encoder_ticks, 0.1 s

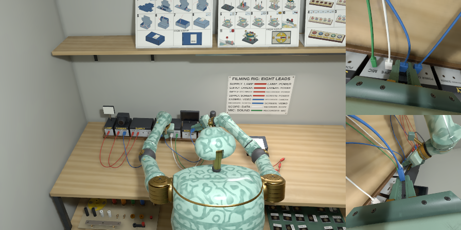R joints 84 9 -49 68 101 -68 79, 688 74 164, 29 83 -48, 16 45 88, 11. L joints 88 21 -49 54 79 -102 46, 759 253 60, 38 0 -92, 10 99 5, 19. Torso joints 186. Base. Camera -759 127 1262, 82 4 -57, 2 -100 -4
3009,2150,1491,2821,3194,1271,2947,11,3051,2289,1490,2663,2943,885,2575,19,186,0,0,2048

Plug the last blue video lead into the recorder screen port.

3010,2149,1491,2820,3194,1271,2946,0,3051,2289,1490,2662,2942,886,2573,0,186,0,0,2048
